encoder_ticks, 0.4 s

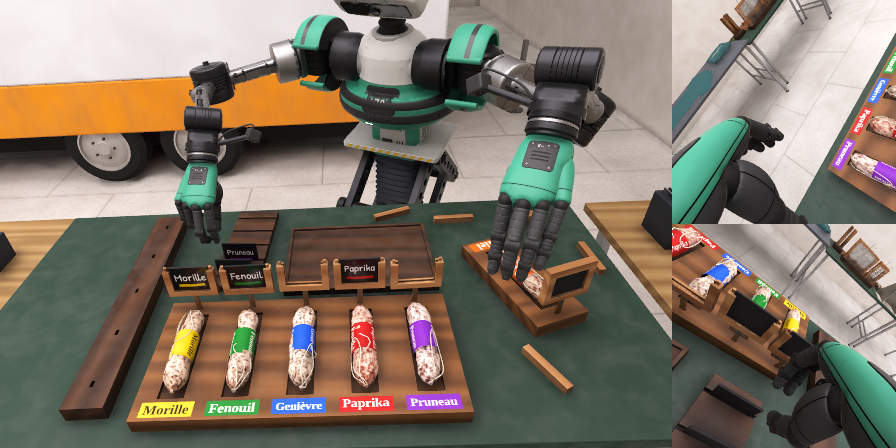R joints 89 43 -77 89 69 -60 22, 625 -131 953, 2 0 -100, 90 43 2, 24, tips 15 27 124, 24 66 126, 6 67 125, -10 40 66, -22 39 59. L joints 91 56 -48 71 67 -84 7, 626 420 1110, 0 0 -100, -100 0 0, 96, tips 15 12 123, 21 -106 124, 4 -106 125, -13 -107 122, -28 -104 102. Torso joints 230. Base. Camera 1148 475 1485, -70 -43 -57, -49 87 -5
3058,2540,1167,3064,2834,1361,2303,24,15,27,124,24,66,126,6,67,125,-10,40,66,-22,39,59,3078,2680,1498,2852,2813,1087,2131,96,15,12,123,21,-106,124,4,-106,125,-13,-107,122,-28,-104,102,230,0,0,2048

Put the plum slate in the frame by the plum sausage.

3015,2621,1157,3203,2783,1362,2381,24,15,27,124,24,66,126,6,67,125,-10,41,66,-21,39,59,3079,2680,1497,2852,2813,1087,2131,96,15,12,123,21,-106,124,4,-106,125,-13,-107,122,-28,-104,102,229,0,0,2048
